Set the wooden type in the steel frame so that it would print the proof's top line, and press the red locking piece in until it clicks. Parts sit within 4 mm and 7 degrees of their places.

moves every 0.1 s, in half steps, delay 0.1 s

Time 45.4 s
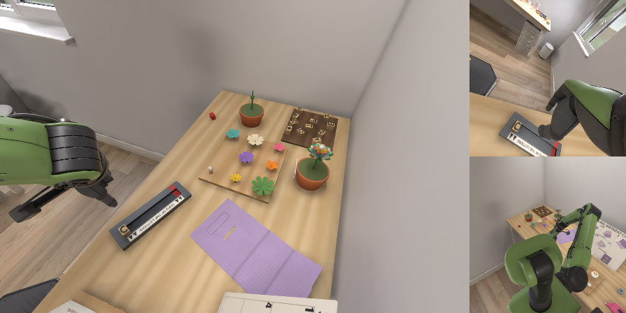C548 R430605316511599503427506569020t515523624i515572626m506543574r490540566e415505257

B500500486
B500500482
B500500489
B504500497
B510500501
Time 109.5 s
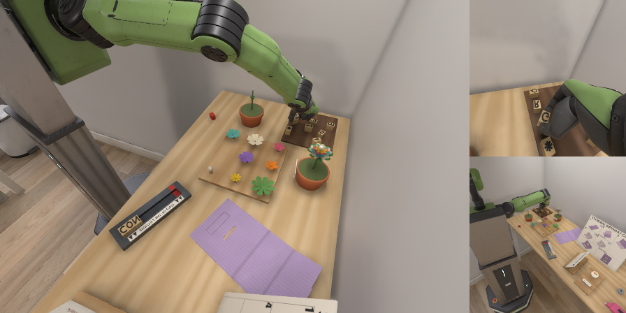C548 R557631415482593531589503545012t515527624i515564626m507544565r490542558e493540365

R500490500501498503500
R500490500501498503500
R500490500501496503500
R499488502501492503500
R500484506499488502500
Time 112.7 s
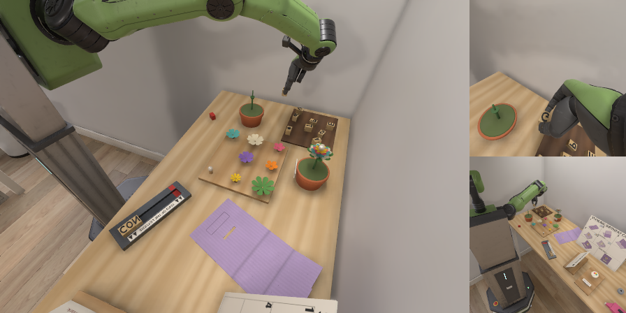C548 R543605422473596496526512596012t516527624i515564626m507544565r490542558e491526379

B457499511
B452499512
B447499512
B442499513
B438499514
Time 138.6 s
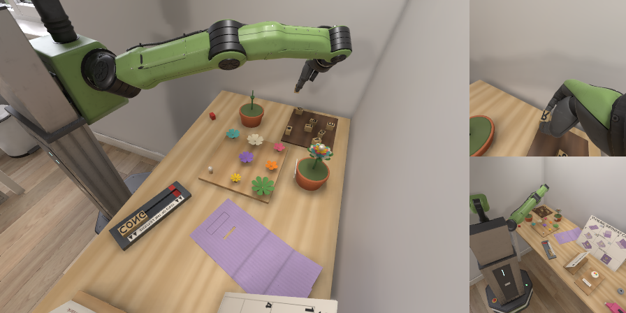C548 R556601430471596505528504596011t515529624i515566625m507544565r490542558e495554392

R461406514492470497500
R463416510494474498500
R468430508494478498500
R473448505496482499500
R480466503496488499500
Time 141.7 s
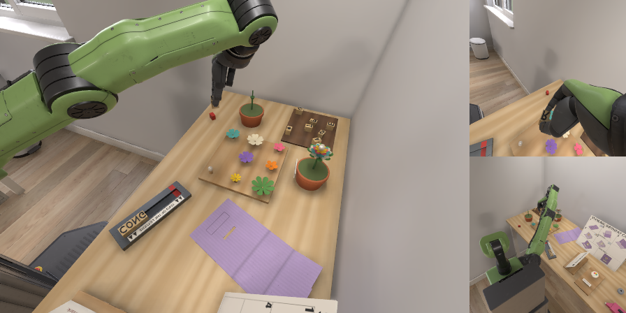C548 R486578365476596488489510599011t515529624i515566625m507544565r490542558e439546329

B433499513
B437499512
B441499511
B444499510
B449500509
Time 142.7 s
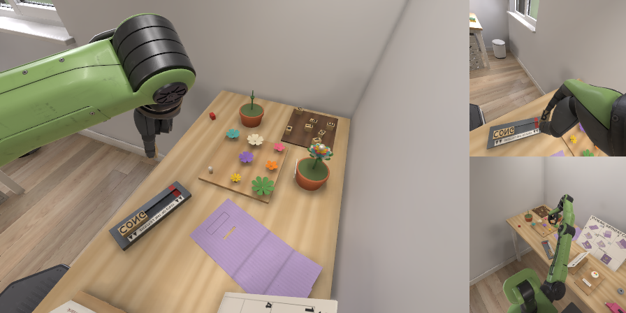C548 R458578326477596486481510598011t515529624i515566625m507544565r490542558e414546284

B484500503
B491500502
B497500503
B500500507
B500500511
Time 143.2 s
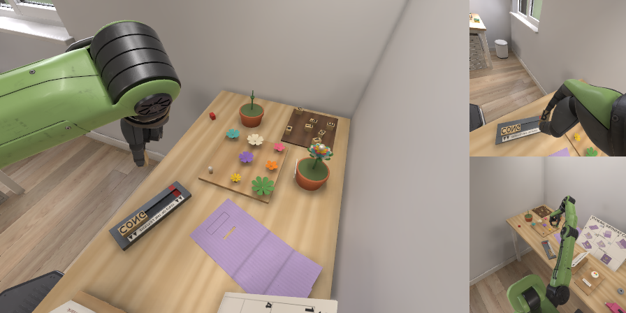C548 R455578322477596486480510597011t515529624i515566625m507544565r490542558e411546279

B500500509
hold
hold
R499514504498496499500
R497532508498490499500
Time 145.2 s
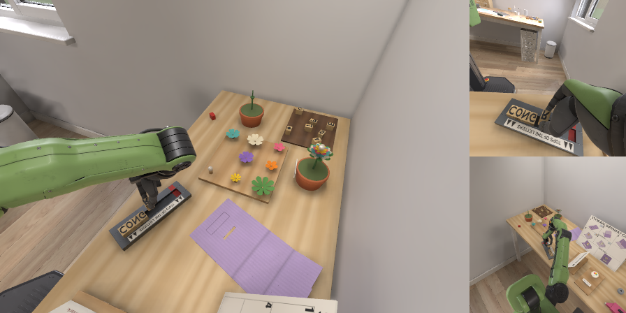C548 R442628326486594469430513570011t516530624i515567625m507544565r490542558e413559288

R496506499
Rt500506498i501492498
hold
hold
hold
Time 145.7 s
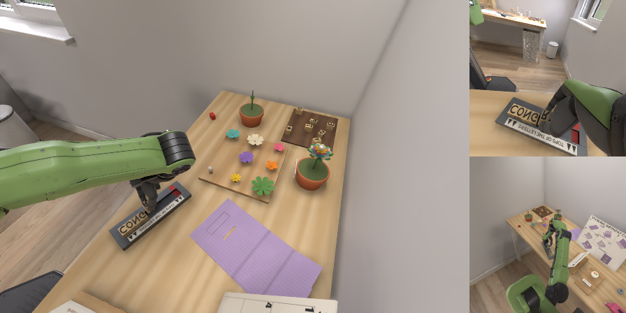C548 R442629326486594469429513570011t516529624i515566625m507544565r490542558e414559288

hold
R501498498
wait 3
R499502502498496499500t499507499
R497504501498494499500
R497510501500496500500
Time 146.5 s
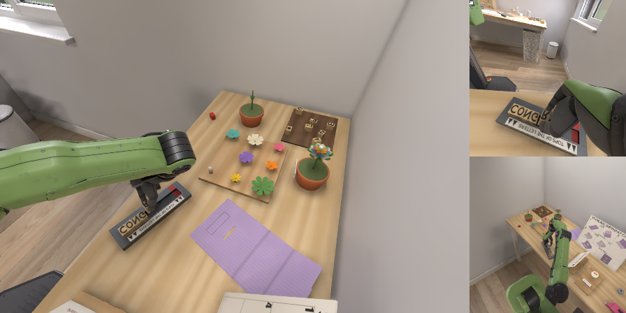C548 R442629326487594468428513568011t515529624i515566625m507544565r490542558e413559289

R499514497
R499516497
R498516499500500500500
R498512499
R499508502501500498500
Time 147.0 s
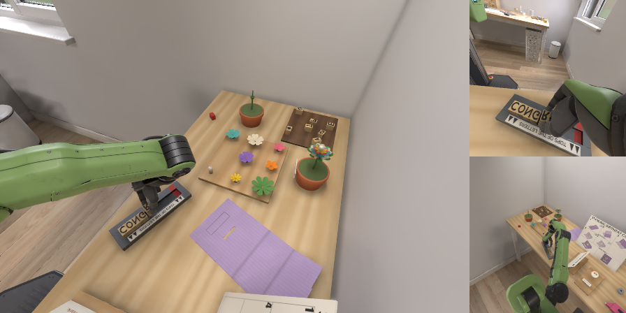C548 R441633326487594468427513567011t515529624i515566625m507544565r490542558e414560289

R499506502
R497504503
R495502502
R495502502
R497502501
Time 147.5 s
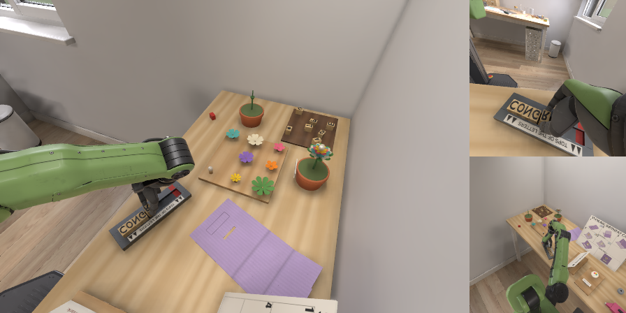C548 R441635326488594468427514567011t515529624i515566625m507544565r490542558e414560289

R498502499502500501500
R499504497506500500500
R499504496508500501500
R498506493508500503500
R498506493508500503500
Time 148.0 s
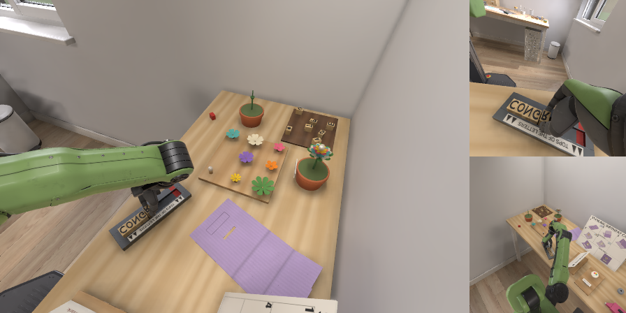C548 R441636325488595472427511568011t515529624i515566625m507544565r490542558e414560286

hold
hold
hold
Rt500504499i500497499
Rt500501500i500500501
R501500498t500498500i500501500
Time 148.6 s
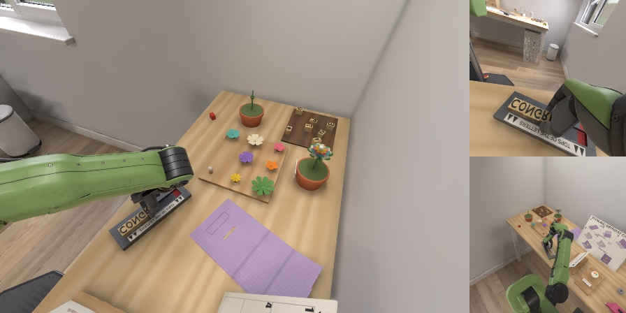C548 R440636325487596475427508568012t514529624i515566625m507544565r490542558e415560284

Rt500497500i500502500
Rt500496500i500504499
R499500502
Ri500503500
R499500502t500499500
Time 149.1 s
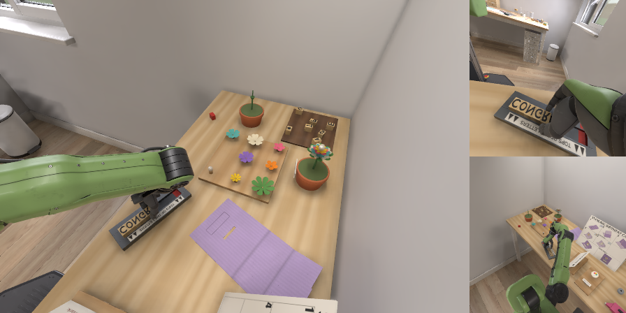C548 R441636325487596475427508568017t514525624i515570625m507544565r490542558e415560284

hold
hold
R500496500
R500484500e500484500
R500468500t501499500i500499500m500499503r500499503e500468500
R498454499m500499506r500499505e500458500
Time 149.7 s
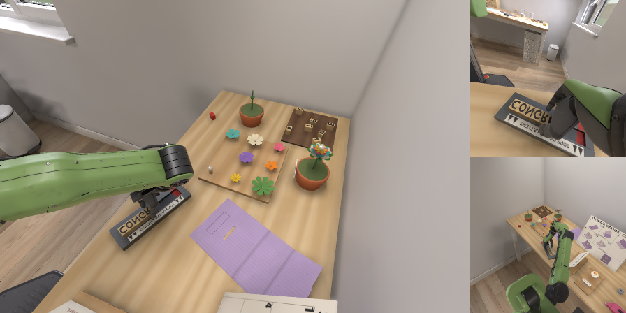C548 R441634325487596475427508568019t514524624i515571625m507544565r490542558e415559284

R498448499m500500506r500499506e500454500
R500450500m500500506r500499505e500454500
R500454500501500498500m500500502e500456500
R498456499m499500502r500500502e500456500
R498462499m499500502e500458500
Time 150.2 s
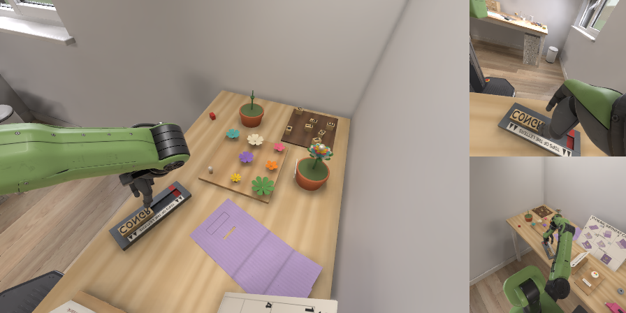C548 R441620325487596475427508568019t515523624i515570625m507543572r490540565e415546284

R498474499e500464500
R498488499m500500501
R500498500
hold
hold
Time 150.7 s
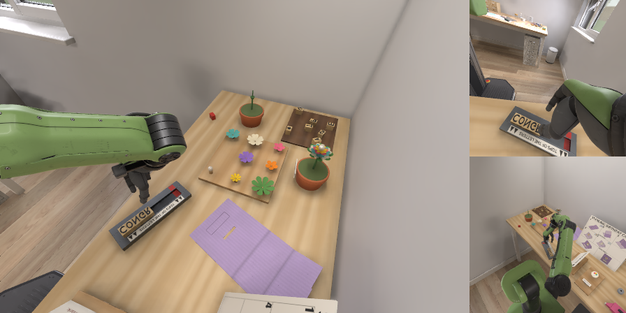C548 R441616325487596475427508568018t515523624i515570625m506543574r490541566e415539284

hold
R500498500 B500500502
B500500513
B500500528
B500500536
R497498503 B500500530
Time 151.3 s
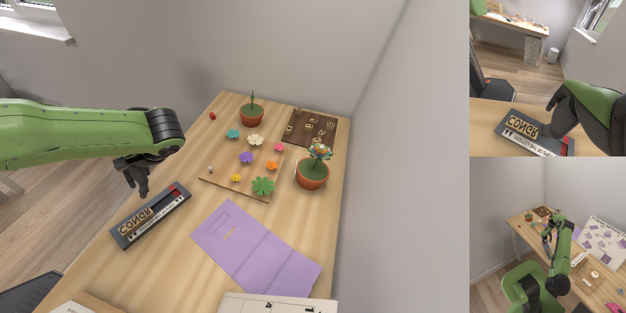C548 R437616333488596474424508564019t515523624i515570625m506543574r490541566e413539293

hold
R501500496 B504500500
B512500492
B520500489
B527500486
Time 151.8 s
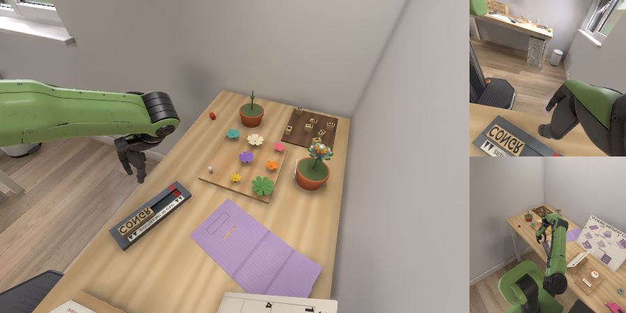C548 R436616339489596474422508562019t515523624i515570625m506543574r490541566e414539298

B534499483
B541499480
B547499478
B552499476
R501500503 B557499472
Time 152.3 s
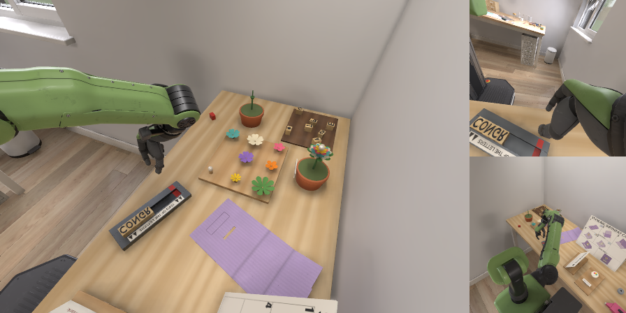C548 R447616349487596475427508568019t515523624i515570625m506543574r490541566e423539310

B562498470
B565498468
B568498468
B570498468
B571498466
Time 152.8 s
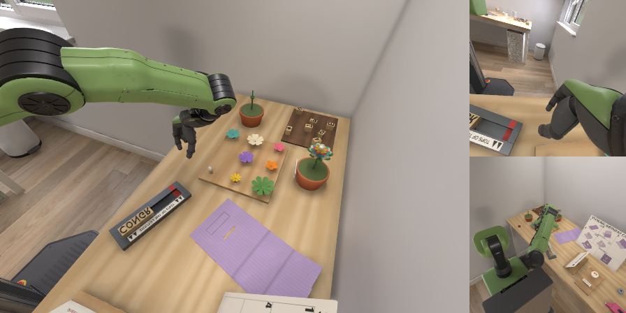C548 R465616362485596476434508575019t515523624i515570625m506543574r490541566e436539324

B571498466
R501500498 B570498466
B569498466
B567498468
B564498470
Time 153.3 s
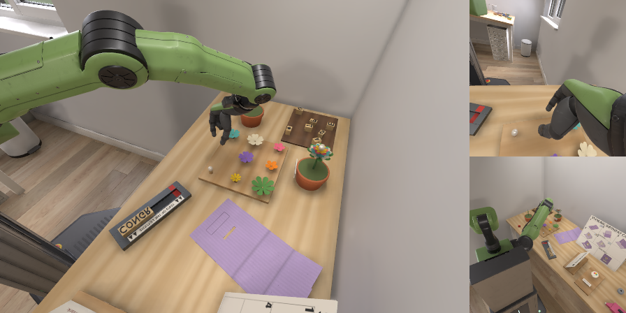C548 R492616376482596479446508583019t515523624i515570625m506543574r490541566e459539344

B560498471
B556498473
B550498477
B544499480
B537499484
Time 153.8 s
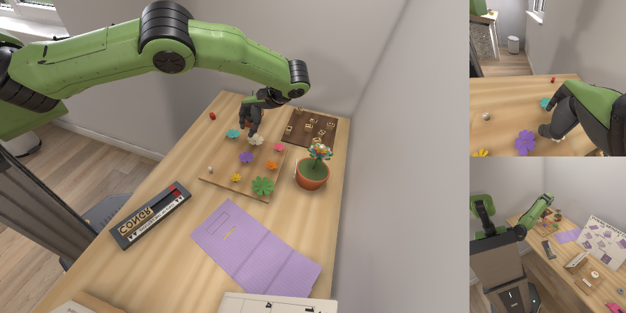C548 R510616383480596480454508588019t515523624i515570625m506543574r490541566e473539353

R496498501 B531499486
B524499489
B516499494
B508499497
hold
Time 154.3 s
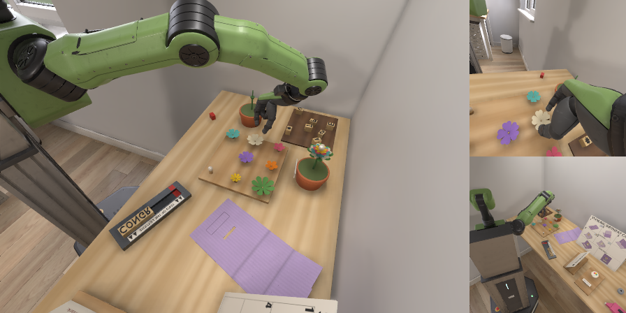C548 R521616387478596482458508591019t515523624i515570625m506543574r490541566e482539359

hold
hold
hold
hold
hold
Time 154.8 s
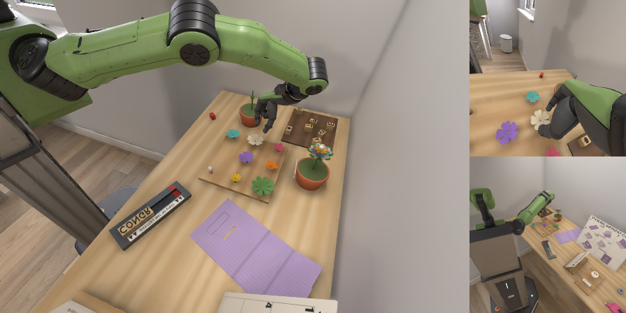C548 R521616387479596482458508591019t515523624i515570625m506543574r490541566e482539359

hold
R508498501505502493500 B500500500
R521494501509506486500
R530490498515508482500
R537488498517510476500
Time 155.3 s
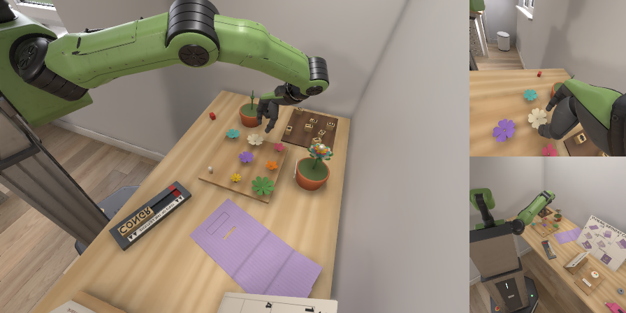C548 R524615387484598487461506592019t515523624i515570625m506543574r490541566e481538355

R543486498520512473500
R547482498521514471500
R550480496521514471500
R548480496521514471500
R548478496521516471500
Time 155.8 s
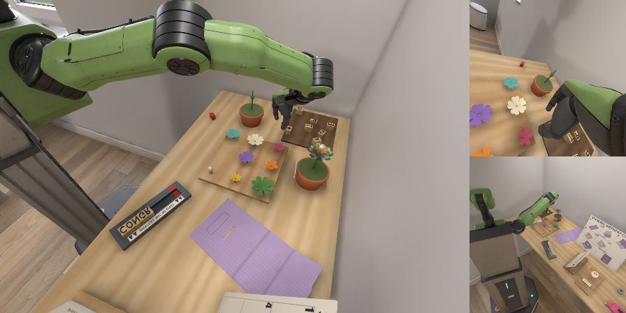C548 R536611387507600504472498596019t515523624i515570625m506543574r490541566e479538346

R549476494521516471500
R549476494519518471500
R549476494518518472500
R546476491518520472500
R546478489518520472500
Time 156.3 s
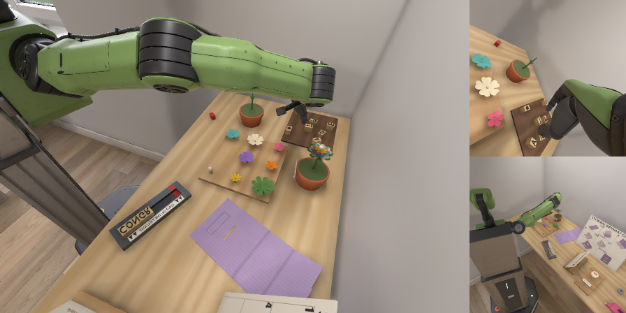C548 R552604386537591519487485598019t515523624i515570625m506543574r490541566e474541333

R544478488518522474500
R543478487518522474500
R541480487517524476500
R539482486519526477500
R537484485518528479500
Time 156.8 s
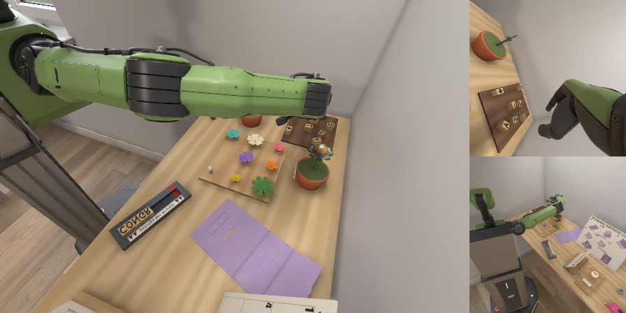C548 R563598383560577522501472596019t515523624i515570625m506543574r490541566e472547325

R535486485516528480500
R531488485515528482500
R528492487517530483500
R526494488516532484500
R520496490515532486500
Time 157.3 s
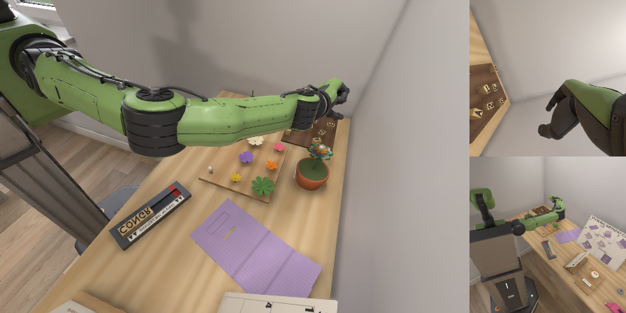C548 R574594378579561513522454586019t515523624i515570625m506543574r490541566e468562318

R515500493514534490500
R512504496515534493500
R507506498514534496500
R504508499515536499500
R502508501514536503500
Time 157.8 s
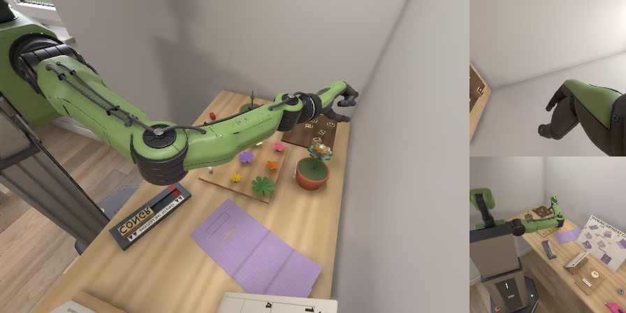C548 R578594375584555494543441568019t515523624i515570625m506543574r490541566e467579319

R499512504513534505500
R499514504512532508500
R499516504511532512500
R496520505509530516500
R495522507509528518500
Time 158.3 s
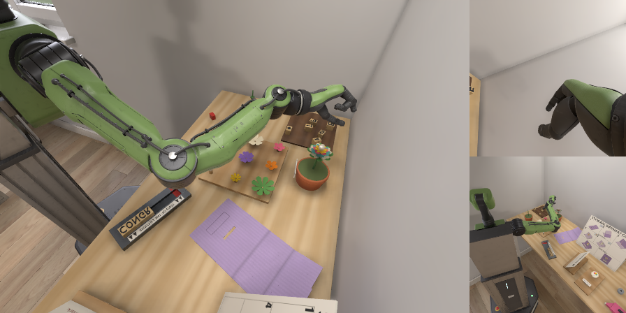C548 R577599375574563476566439544019t515523624i515570625m506543574r490541566e469596331

R498526506507524522500
R501532504507522524500
R502538505505520527500
R503542510505518529500
R502548513502514530500
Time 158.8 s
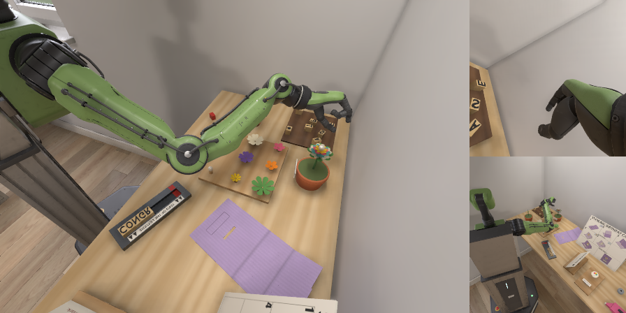C548 R576609377552579467586454524019t515523624i515570625m506543574r490541566e472603349

R500552519501512532500
R497556527502508537500
R492556533502506537500
R489548538501502532500
R483538541500498530500
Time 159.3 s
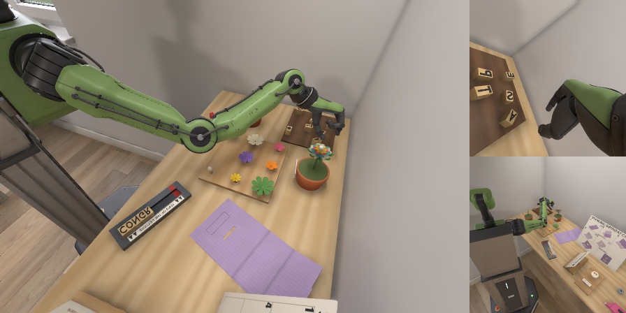C548 R574624384521592466597484515019t515523624i515570625m506543574r490541566e476601367

R483528536500496523500
R487520530500496517500
R494510517501498509500
R497504508501500504500
hold
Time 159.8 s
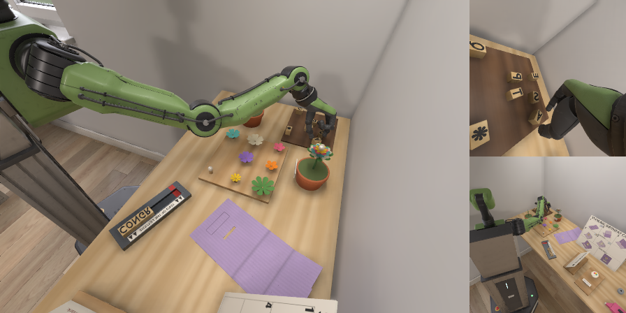C548 R570630392506594466598500518019t515523624i515570625m506543574r490541566e478598375

hold
R504506501
R508512501501500498500
R506518502
R502522501500500500500
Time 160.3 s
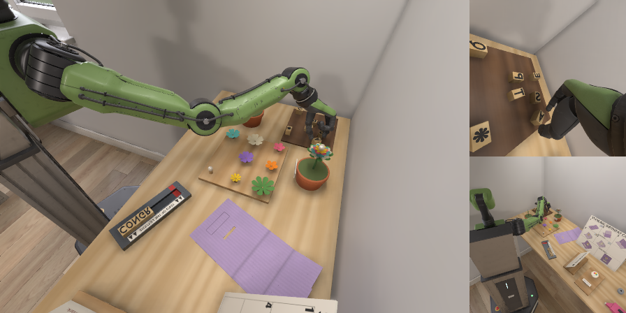C548 R571632392506594467598500518019t515523624i515570625m506543574r490541566e478598375

R500518500
R500512500500500500500
hold
R500502500
hold
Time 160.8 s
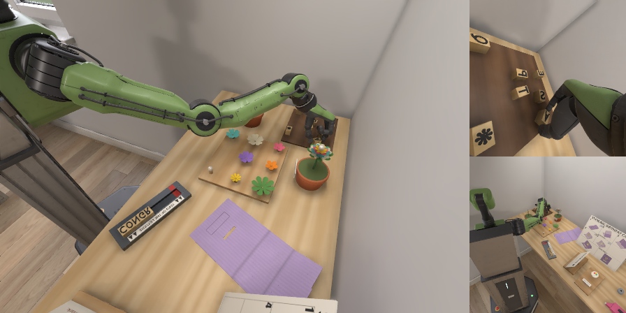C548 R571636392506594467598500518019t515523624i515570625m506543574r490541566e477599376

hold
Rt500505500i500496500
hold
Rt500505500i500495500
Rt500505500i500495500
Rt500500499i500499500
Rt501504499i501496499m500500499r500500499
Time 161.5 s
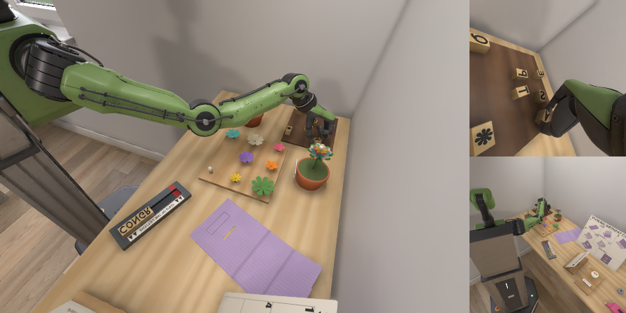C548 R571636392506594467598500518012t515528625i515567626m506543574r490541566e477599376

Rt501507498i501493498m500500497r500500497
hold
R499498502m500500497r500500497
R499494502m500500497r500500497
R500490500m500500497
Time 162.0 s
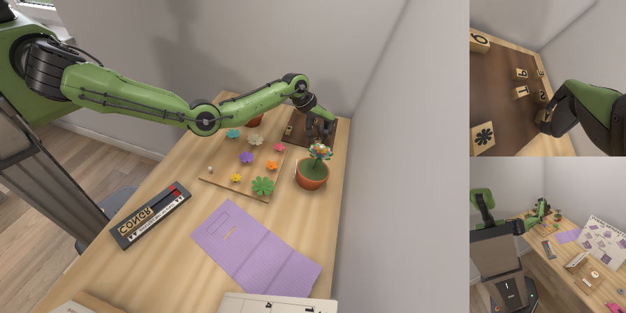C548 R571636392506594467598500518011t515529624i515566625m506543571r490541562e477599376

R500486500m500500497r500500497
R500486500
R500486500m500500497r500501498
R500486500
R500484500
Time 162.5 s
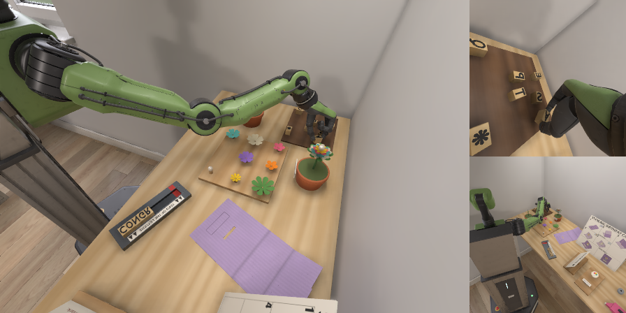C548 R572633392506594467598500518011t515529624i515566625m506543567r490541559e478598376

R500484500m500501499r500501499
R500484500
R505482498500500494500
R515476495501498485500
R524470493502494475500
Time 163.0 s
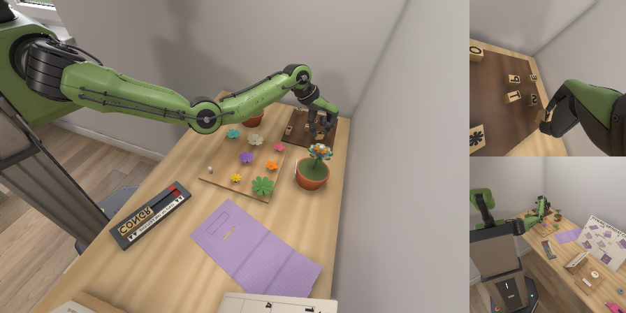C548 R573628391509594467598497518011t515529624i515566625m506544565r490542557e478597374

R529460495503492467500
R530454498503490461500
R527448503504486459500
R518444509504484459500
R513440511505480457500
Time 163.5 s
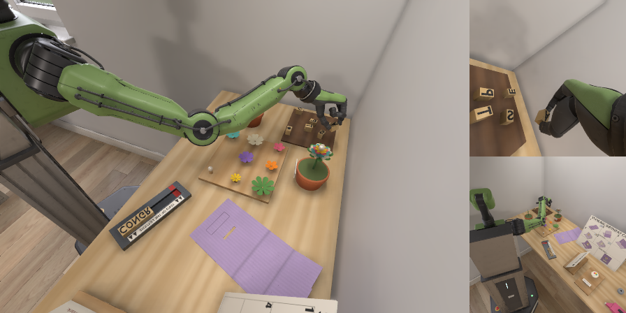C548 R581615391542586472590465527011t515529624i515566625m506544565r490542557e476602365

R506442508505478457500
R499446502502476458500
R494452492497474461500
R492458480492472463500
R489464471489468466500
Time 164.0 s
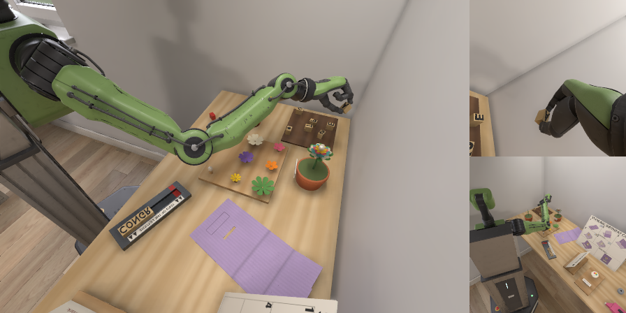C548 R583600392576563486562435545011t515529624i515566625m506544565r490542557e471603346

R485472465483464471500
R482478462478464477500
R481484464474462482500
R480486467470462489500
R478488473470462496500
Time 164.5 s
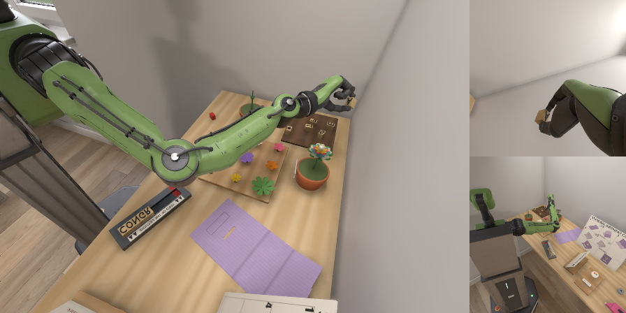C548 R580593384590544503530435570011t515529624i515566625m506544565r490542557e468591326

R474486482468462499500
R470488496469462504500
R465488509469462508500
R464490519471464511500
R458490528472464513500
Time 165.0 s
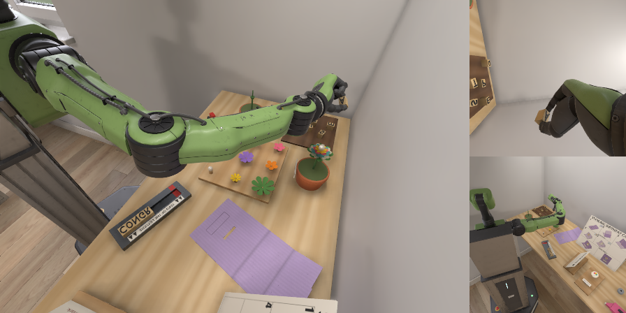C548 R571589382584549523498461592011t515529624i515566625m506544565r490542557e468560318

R456494533471466515500
R455494537471466515500
R452496540472468518500
R449498541472468518500
R447498543472470518500
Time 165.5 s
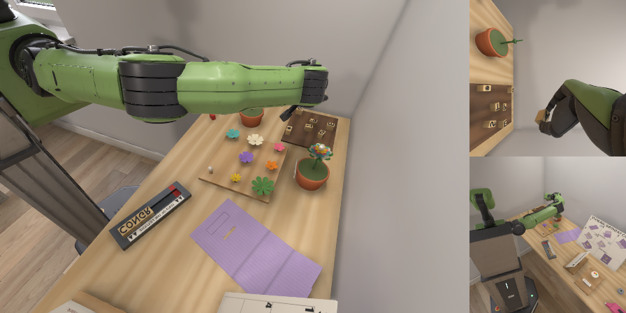C548 R558589392566568532472484594011t515529624i515566625m506544565r490542557e472540328

R445500542474472520500
R442502543474472520500
R443504541472474520500
R442506539472474520500
R443506535474478519500
